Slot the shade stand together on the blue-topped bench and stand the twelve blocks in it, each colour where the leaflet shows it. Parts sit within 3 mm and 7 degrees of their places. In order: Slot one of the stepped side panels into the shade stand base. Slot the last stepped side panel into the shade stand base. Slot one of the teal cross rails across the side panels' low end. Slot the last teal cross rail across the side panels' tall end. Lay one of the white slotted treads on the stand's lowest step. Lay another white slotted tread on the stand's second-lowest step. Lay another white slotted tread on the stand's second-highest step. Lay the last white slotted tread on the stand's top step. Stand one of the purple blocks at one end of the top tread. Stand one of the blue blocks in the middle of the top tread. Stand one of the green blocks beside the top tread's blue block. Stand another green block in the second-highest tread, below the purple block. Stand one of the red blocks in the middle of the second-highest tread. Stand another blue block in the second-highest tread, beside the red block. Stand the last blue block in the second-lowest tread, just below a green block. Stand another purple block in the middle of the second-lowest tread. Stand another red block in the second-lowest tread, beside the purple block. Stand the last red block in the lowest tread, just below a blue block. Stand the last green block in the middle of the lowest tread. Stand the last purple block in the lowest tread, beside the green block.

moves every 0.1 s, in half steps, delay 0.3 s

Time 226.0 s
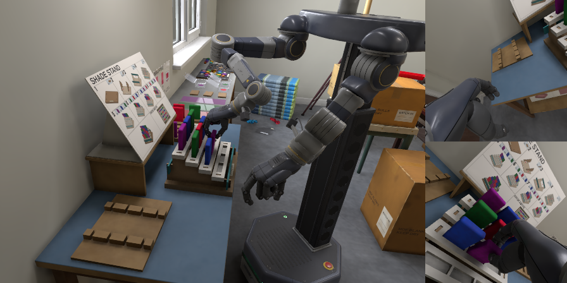C529 R504618484486597520403483515012t515534624i523560625m507561625r490543556l478541551e510548538 L535615391500600500598500517058t515490624i524416626m507417626r490460566l479461560e582608450

R501500502t501512496i499495498m500494497
Rt500503499i500499499m500498499
Rt500499500i500501500m500501500
Rt500498500i500502500m500502500
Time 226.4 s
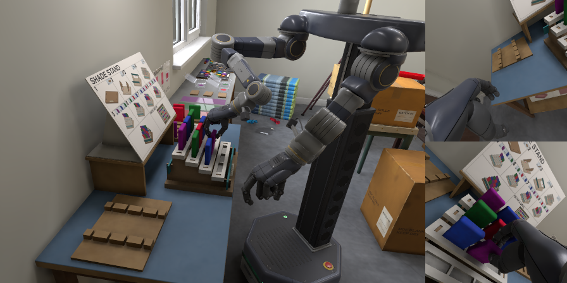C529 R504618484486597519403483515012t515534624i523561625m506561625r490543556l478541551e510548538 L535615391500600500598500517058t515490624i524416626m507417626r490460566l479461560e582608450

Rt500497500i500503500m500503500
Rt500494500i500505500m500506500r500499501l500500501
Rt500488500i500511500m500511500r500498504l500500503
Rr500499503l500499503
Rr500499506l501498505
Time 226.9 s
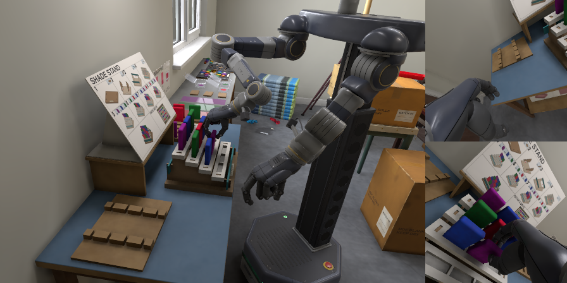C529 R504618484486597519403483515017t515531624i523563625m506563625r490543556l478541551e510548538 L535615391500600500598500517058t515490624i524416626m507417626r490460566l479461560e582608450

Rl500499503
R502498503500500503500r500500504l500500503
R504498502502500509500r500500502l500500502
R507492499503500513500r500500502
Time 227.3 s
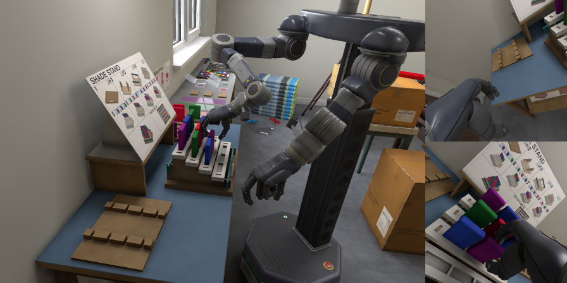C529 R504618484486597519403483515039t515520624i523574625m506574625r490541561l478540556e510548538 L535615391500600500598500517058t515490624i524416626m507417626r490460566l479461560e582608450

R509476498501500514500e506474475
R511460507500502513500r500499501l501500501e507446479
R513448526499510508500r500499501e505430493
R509448551497520502500e504426512
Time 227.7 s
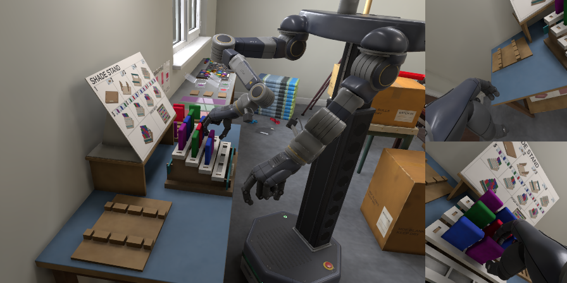C529 R504617484479596521404476515040t515519624i523574625m506574625r490541565l478540558e510548536 L535615391500600500598500517058t515490624i524416626m507417626r490460566l479461560e582608450

R498454578496528501500l500499501e500428538
R483466595494534499500e494450563
R469482600492536499500e490474581
R459494600492536499500e491488589
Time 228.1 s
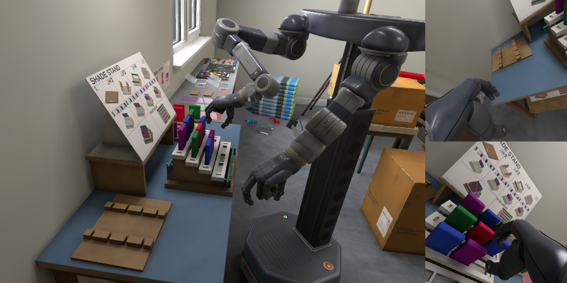C529 R506606491476595521408471525040t515519624i523574625m506574625r490540566l479540559e512534534 L535615391500600500598500517058t515490624i524416626m507417626r490460566l479461560e582608450

R452504598494536499500e493498589
R451512597494534499500e500502584
R454520594493534501500e505502578
R456524593493536501500e507506573
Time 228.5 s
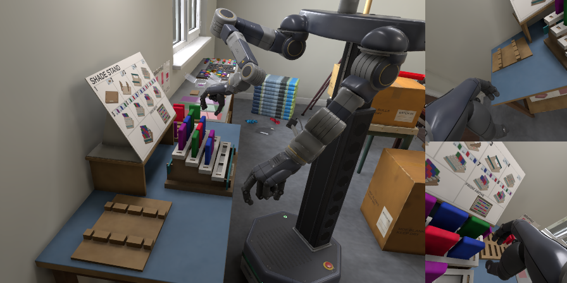C529 R500603510482596521416473548040t515519624i523574625m506574625r490540566l478539560e510526551 L535615391500600500598500517058t515490624i524416626m507417626r490460566l479461560e582608450

R457528594493536501500e510510571
R457530594493534501500e513512569
R459532593494534499500e514518563
R459532593494534499500e515520555
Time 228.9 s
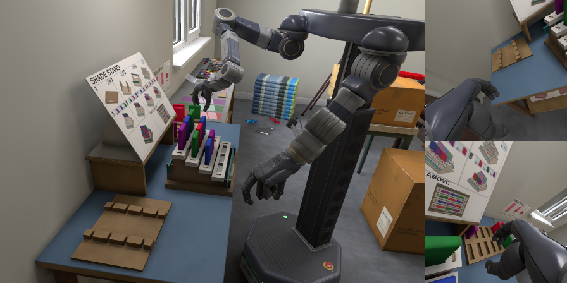C529 R489608534488597520434477572040t515519624i523574625m506574625r490540566l478539560e511527569 L535615391500600500598500517058t515490624i524416626m507417626r490460566l479461560e582608450

R459532593494534502500e515518549
R459530593494534502500e516520546
R457528592493534501500e516524543
R456526593493532501500e513524533
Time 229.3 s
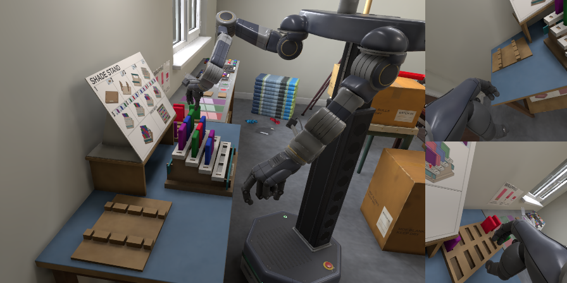C529 R481615552493598518453481586040t515519624i523574625m506574625r490540566l478539560e515530583 L535615391500600500598500517058t515490624i524416626m507417626r490460566l479461560e582608450

R454526594493534501500e511526527
R453524593494534502500e506530518
R452524588494534502500e503536510
R456522580493530501500e498534501
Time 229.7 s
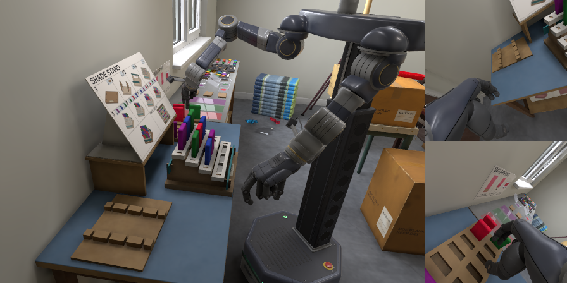C529 R470622575497599513480487597040t515519624i523574625m506574625r490540566l478539560e518535593 L535615391500600500598500517058t515490624i524416626m507417626r490460566l479461560e582608450

R467522559496522501500
R481520535498514501500
R494512512
hold
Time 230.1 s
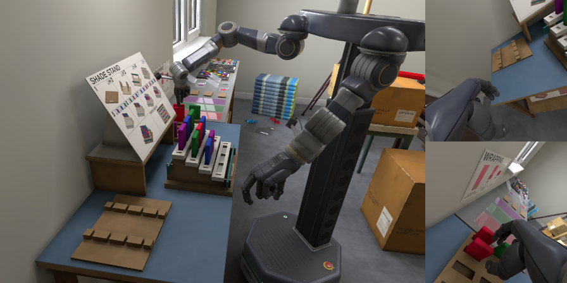C529 R460628594500600508504492600040t515519624i523574625m506574625r490540566l478539560e519542596 L535615391500600500598500517058t515490624i524416626m507417626r490460566l479461560e582608450

hold
hold
hold
hold
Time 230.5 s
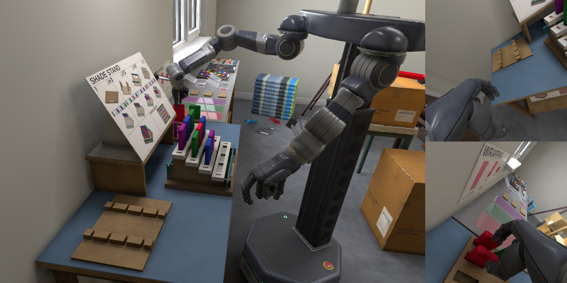C529 R458631597500600507508493599040t515519624i523574625m506574625r490540566l478539560e519545595 L535615391500600500598500517058t515490624i524416626m507417626r490460566l479461560e582608450

R502496496
hold
hold
hold
R502514499t500505500i500496500m500494500
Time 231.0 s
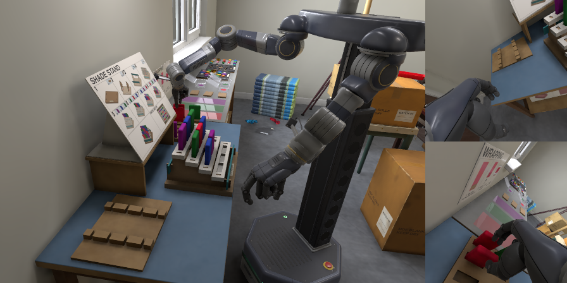C529 R458631597500600508508492599040t515519624i523574625m506574625r490540566l478539560e519545595 L535615391500600500598500517058t515490624i524416626m507417626r490460566l479461560e582608450

R502530499t500512500i500489500m500488500
R502534499m500488500
R502528499t500510500i500489500m500495499
R502514499t500503500i500496500m500495499
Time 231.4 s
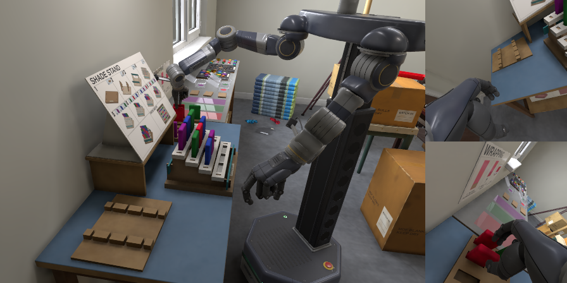C529 R458633596500600507508493599035t515522624i523572625m506571625r490540566l478539560e519546594 L535615391500600500598500517058t515490624i524416626m507417626r490460566l479461560e582608450

R504502499t500502500i500496500m500497500
Rt501506498i499497499m500497499
Rt503522492i498490497m500491496r500501498l501501498
Rt505535483i497484493m499485492r500500497
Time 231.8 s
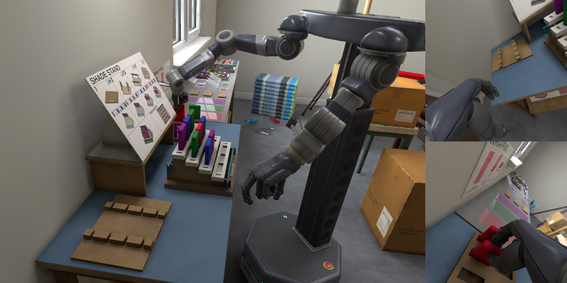C529 R457638596500600508508492599015t515531624i524561625m506561625r490540566l478539560e518551593 L535615391500600500598500517058t515490624i524416626m507417626r490460566l479461560e582608450

R502496499t504532485r500500497l501500497
R502482499t503530486i498483493r500500497l501500497
R505466496t503528487r500500497e498478501
R515460483500492500500t503527488i499484494m500486493r500500497l500500498e502462509
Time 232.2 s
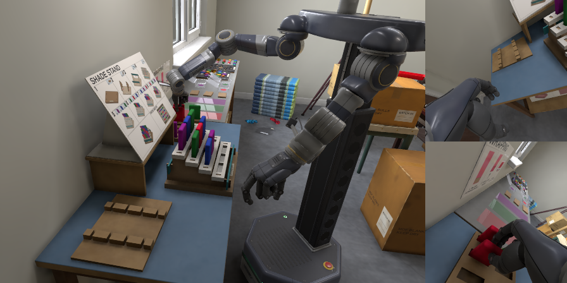C529 R458638596500600508508492599011t515534623i523561625m505560625r490540564l479540558e518551593 L535615391500600500598500517058t515490624i524416626m507417626r490460566l479461560e582608450

R525458467501484502500t503525490i498486495m501487494r500500497l500500498
R539462446501476502500t502523491i498487495m501488495l500500498
R552466427501468502500t502521492i498488496m500489495r500501497l500501498
R558464419503466500500t502519493i498489497m499490496l500501498e504458499
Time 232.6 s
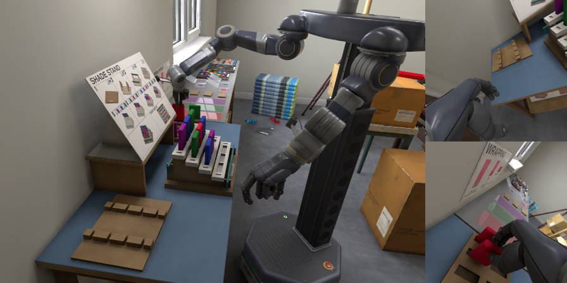C529 R459631594499600508504492600011t515534623i524560625m505560625r490540560l479539555e519546595 L535615391500600500598500517058t515490624i524416626m507417626r490460566l479461560e582608450

R557462417503464500500t502518494i498490497e500456490
R557460420503464500500t501517494i498491497m499491496r499501499l500501499
R557456420501464502500t501516495i499492497m499492497l500501499
R557456420500464500500t501515495r500501499e500490497
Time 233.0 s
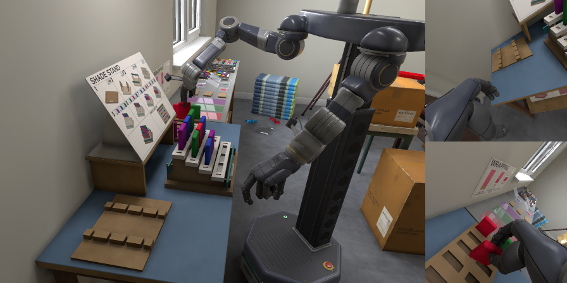C529 R470624578496600509480490598012t515534624i524560625m507560625r490541557l479540552e521536597 L535615391500600500598500517058t515490624i524416626m507417626r490460566l479461560e582608450

R556458423503464500500t502516495r500502499e494498489
R554460423503464500500e489500483
R552462421501464502500e486494473
R555468421501464502500e483490465
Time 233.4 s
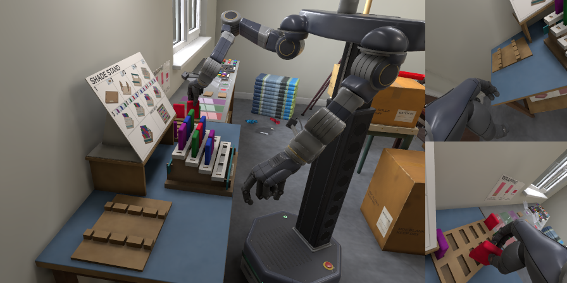C529 R482614560493599509454489588012t515533624i524559625m506560625r490542556l478541551e521530596 L535615391500600500598500517058t515490624i524416626m507417626r490460566l479461560e582608450

R555472421501464502500e480490455
R557476420503464500500e476496443
R556480418503464500500e475496438
R551486419501464502500e477502434
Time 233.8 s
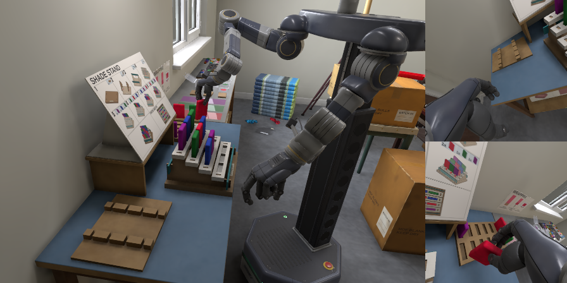C529 R493607542489599508432486572012t515533624i524559625m506560625r490543556l478541551e518529590 L535615391500600500598500517058t515490624i524416626m507417626r490460566l479461560e582608450

R547494420501464502500e478504433
R538506419502464499500e483508427
R527514421503464500500e486510430
R516524424501466502500e489516437
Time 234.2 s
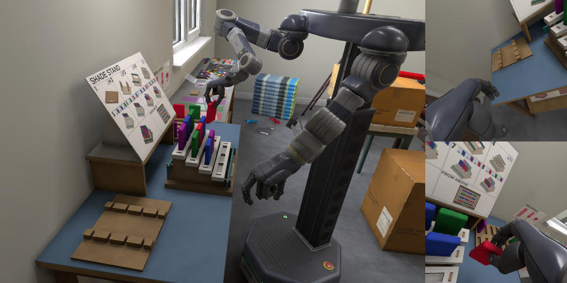C529 R503603527486599507417484553012t515533624i524559625m506560625r490543556l478541551e513528577 L535615391500600500598500517058t515490624i524416626m507417626r490460566l479461560e582608450

R506532429501468502500e492518448
R498532448500476500500e496518465
R494528469500484500500e496514485
R496516488e498508497
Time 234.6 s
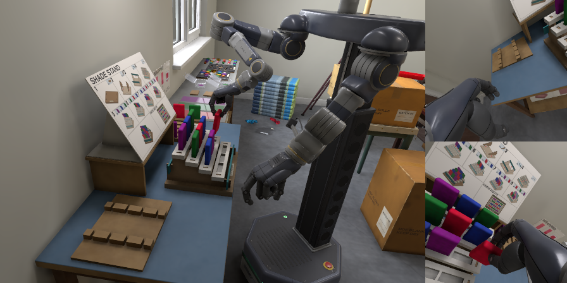C529 R508607507484599504405483525012t515533624i524559625m506560625r490543556l478541551e509530561 L535616391500600500598500517058t515490624i524416626m507417626r490460566l479461560e582608450

Re500502500
hold
hold
hold
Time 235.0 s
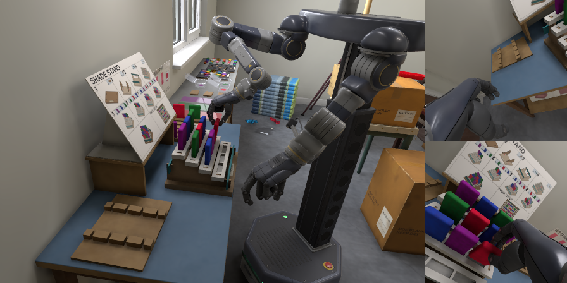C529 R507612500483599503403483515012t515533624i524559625m506560625r490543556l478541551e509533556 L535615391500600500598500517058t515490624i524416626m507417626r490460566l479461560e582608450

R501500502
R501502502
R500504503498500497500
R500504503496502495500
R498506504498502497500
R500508503498502497500
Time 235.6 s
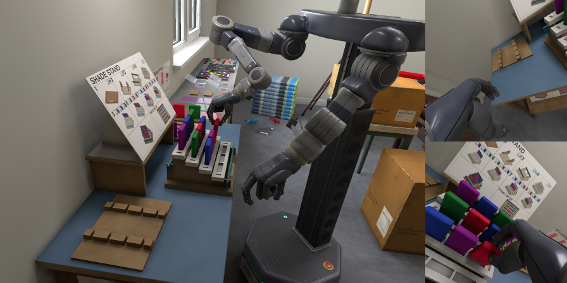C529 R507612501483599503403483516012t515533624i524559625m506560625r490543556l478541551e509533556 L535615391500600500598500517058t515490624i524416626m507417626r490460566l479461560e582608450

R501508502
R501508502500500500500
R501508502
R500510500
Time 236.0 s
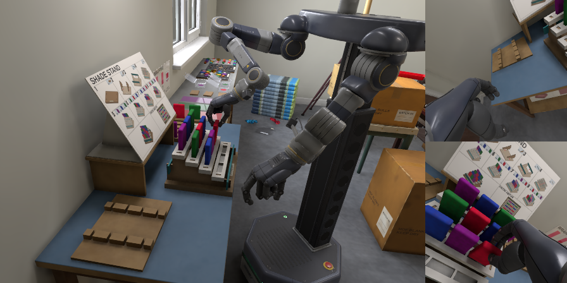C529 R506614501486599501402486517012t515533624i524559625m506560625r490543556l478541551e509535558 L535615391500600500598500517058t515490624i524416626m507417626r490460566l479461560e582608450

R500510500
R501508502
hold
hold
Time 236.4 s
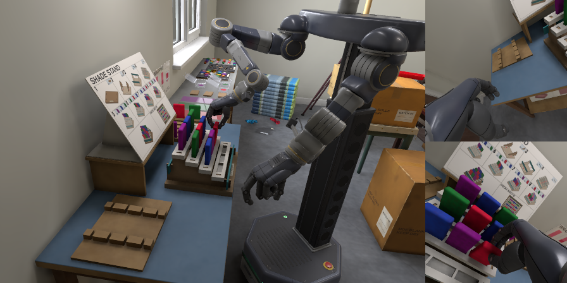C529 R506616501486599501402486517012t515533624i524559625m506560625r490543556l478541551e508536558 L535615391500600500598500517058t515490624i524416626m507417626r490460566l479461560e582608450

Rt501508498i499496499m500496499
Rt499500500i500499500m500499500
R501500502t500499500i500502500m500501500
Rt500498500i500503500m500503500
Rt500497500i500504500m500504500
Rt500492500i500508500m500509500r500499502l500499501
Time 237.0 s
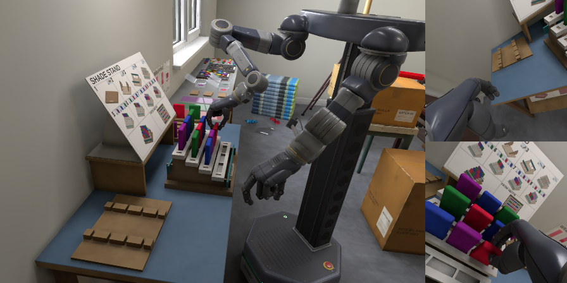C529 R506617501486599501402486517014t514531624i524560625m506560625r490543556l478541551e508537558 L535615391500600500598500517058t515490624i524416626m507417626r490460566l479461560e582608450

Rt500490500i500511500m500511500r500497503l501497503
Rr500499505l500498505
Ri500505500r500499503l500499503
Rt501498500r500500502l500500502
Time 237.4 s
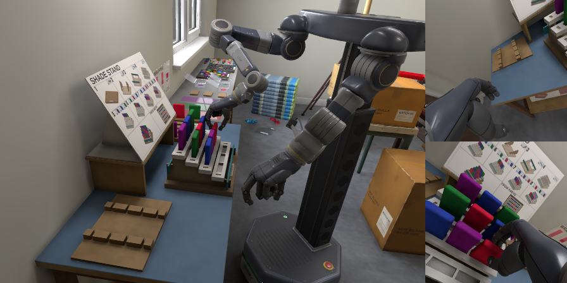C529 R506617501486599501402486517027t514526624i524567625m506568625r490542557l478541552e508537558 L535615391500600500598500517058t515490624i524416626m507417626r490460566l479461560e582608450

Rr500500504l501500502
hold
R504498502501500504500
R506498501503500510500r500500502l500500502
R507490499503500513500e501494472
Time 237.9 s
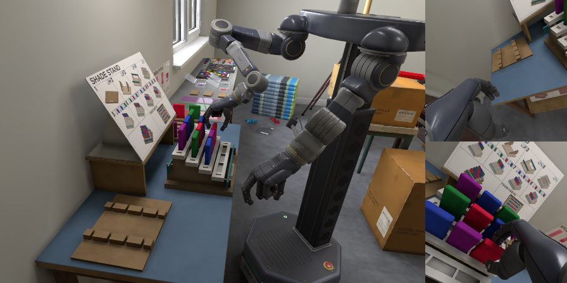C529 R506617501486599501402486517039t515520624i524574625m506574625r490541562l478539556e508537558 L535615391500600500598500517058t515490624i524416626m507417626r490460566l479461560e582608450

R508472501501500514500r500499501l500500502
R513462507500504513500r500499501
R520466522498512507500
R517480545497520502500
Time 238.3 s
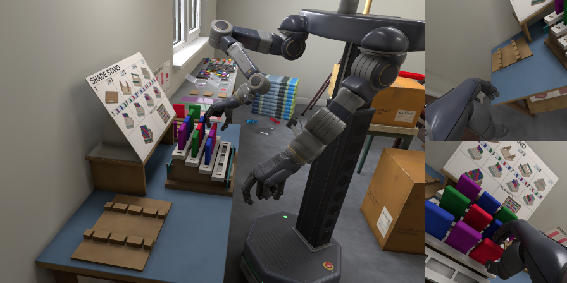C529 R507617501480598503403480517040t515520624i524574625m506574625r490541565l479539559e508537554 L535615391500600500598500517058t515490624i524416626m507417626r490460566l479461560e582608450

R506496569496528501500e500504536
R490508581494534499500e500504558
R471512586494536499500e505502572
R457514587494536499500e512498580
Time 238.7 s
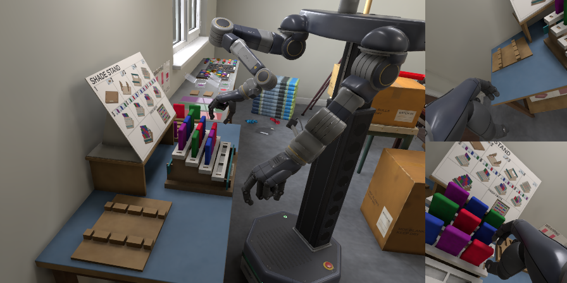C529 R509610506475597503407474525040t515520624i524574625m506574625r490540566l479539560e508535555 L535615391500600500598500517058t515490624i524416626m507417626r490460566l479461560e582608450

R448514589494536502500e517496586
R448514589494536502500e521496582
R449514591494536499500e526492576
R450514592493534501500e531490572
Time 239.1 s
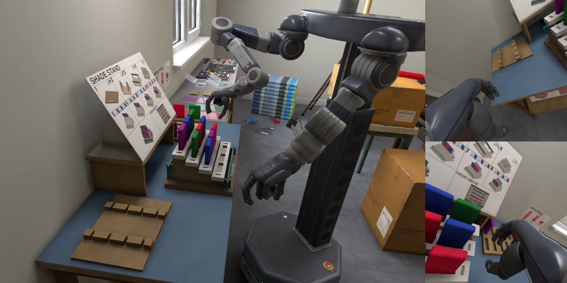C529 R505612522476597505415476547040t515520624i524574625m506574625r490540566l479539560e510535570 L535615391500600500598500517058t515490624i524416626m507417626r490460566l479461560e582608450

R453516593494534502500
R455516591496534501500
R455516591494534499500e532504554
R453518590493536501500e528502542
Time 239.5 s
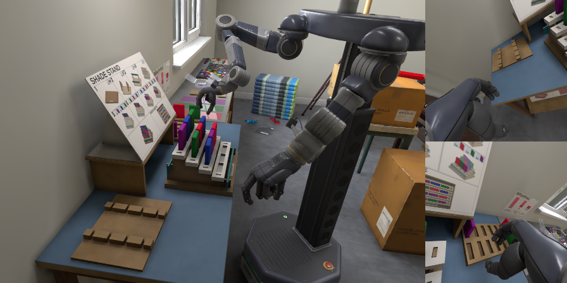C529 R492616545477597507433479572040t515520624i524574625m506574625r490540566l479539560e516534588 L535615391500600500598500517058t515490624i524416626m507417626r490460566l479461560e582608450

R453518590494536502500e525506539
R453518590494534502500e522514531
R452520591494534499500e518516526
R451520589494534499500e511520517
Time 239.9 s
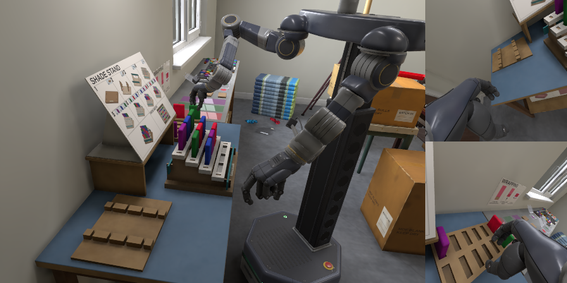C529 R482620565479598508455483588040t515520624i524574625m506574625r490540566l479539560e523534600 L535615391500600500598500517058t515490624i524416626m507417626r490460566l479461560e582608450

R449518588494534502500e507522509 Le497502500
R451516587494534502500e505524506
R451514587494534502500e496530498
R460516572496528501500e493530495
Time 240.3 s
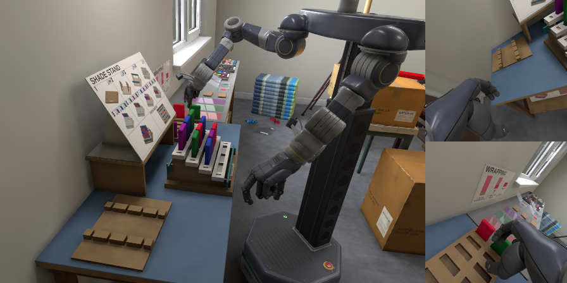C529 R471625585482598509480488597040t515520624i524574625m506574625r490540566l479539560e527538606 L535615391500600500598500517058t515490624i524416626m507417626r490460566l479461560e583608451

R475522550497520500500e487526487
R488518527498512501500e493522491
R496506508
hold
